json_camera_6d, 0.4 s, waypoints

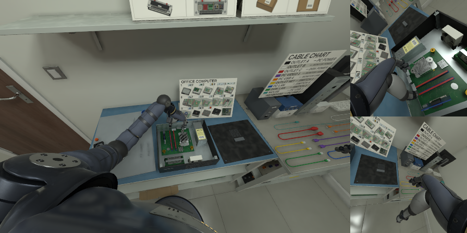R 513 147 338, 0 65 76, 37 -71 60, 96, tips 15 -12 123, 21 106 124, 4 106 125, -13 107 122, -28 104 102. L 11 64 747, -18 66 73, -97 1 -25, 68, tips 15 -6 124, 24 -89 126, 6 -88 125, -10 -40 66, -21 -39 59. Base. Camera 727, 0 -65 -76
{"right": {"position": [0.513, 0.147, 0.338], "rotation": [-0.930, -0.279, 0.238, 0.367, -0.708, 0.604], "gripper": 0.096, "thumb": [0.015, -0.012, 0.123], "index": [0.021, 0.106, 0.124], "middle": [0.004, 0.106, 0.125], "ring": [-0.013, 0.107, 0.122], "little": [-0.028, 0.104, 0.102]}, "left": {"position": [0.011, 0.064, 0.747], "rotation": [0.165, 0.755, -0.634, -0.969, 0.005, -0.246], "gripper": 0.068, "thumb": [0.015, -0.006, 0.124], "index": [0.024, -0.089, 0.126], "middle": [0.006, -0.088, 0.125], "ring": [-0.010, -0.040, 0.066], "little": [-0.021, -0.039, 0.059]}, "base": [0.000, 0.000, 0.000]}

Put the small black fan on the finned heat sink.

{"right": {"position": [0.513, 0.147, 0.337], "rotation": [-0.930, -0.279, 0.239, 0.367, -0.708, 0.603], "gripper": 0.096, "thumb": [0.015, -0.012, 0.123], "index": [0.021, 0.106, 0.124], "middle": [0.004, 0.106, 0.125], "ring": [-0.013, 0.107, 0.122], "little": [-0.028, 0.104, 0.102]}, "left": {"position": [-0.134, 0.076, 0.721], "rotation": [0.247, 0.739, -0.626, -0.961, 0.102, -0.257], "gripper": 0.069, "thumb": [0.015, -0.005, 0.124], "index": [0.024, -0.089, 0.126], "middle": [0.006, -0.089, 0.125], "ring": [-0.010, -0.040, 0.065], "little": [-0.022, -0.039, 0.059]}, "base": [0.000, 0.000, 0.000]}
